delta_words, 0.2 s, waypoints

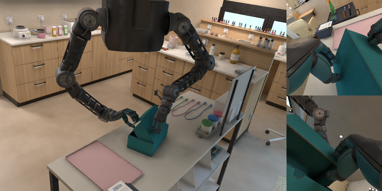R 33 767 1185, 74 29 -60, 27 -95 -13, 46, tips 15 19 124, 19 81 124, 4 79 125, -12 75 121. L 147 765 1140, -12 99 3, 30 0 95, 30, tips 13 -24 125, 21 -69 126, 4 -69 125, -12 -69 121. Base. Camera 1770, 5 45 89, 99 -11 0

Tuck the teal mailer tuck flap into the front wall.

R left 1 down 11 tipaway 4 ccw 5 tipleft 5 open 4t500498500i500500500m501503499r500501500 L left 3 down 3 away 2 tipnear 1 tipright 1 close 1t502501499i500500500m500500500r500501500 B500500500
